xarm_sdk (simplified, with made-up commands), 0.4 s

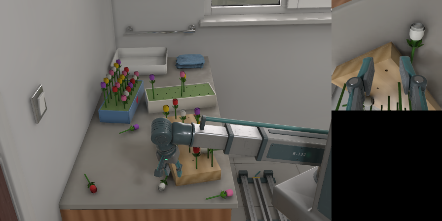R 377 503 101, 14 -27 -95, 76 65 -7, 35. Base. Camera -567 1048 983, 76 -42 -49, -50 -87 -3
arm.set_servo_cartesian([377.3, 503.3, 101.1, -176.0, 17.3, 131.8])
arm.set_gripper_position(310)
base.move(0.0, 0.0, 0.0)

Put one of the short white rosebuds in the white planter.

arm.set_servo_cartesian([407.9, 555.9, 64.0, -179.9, 23.5, 124.2])
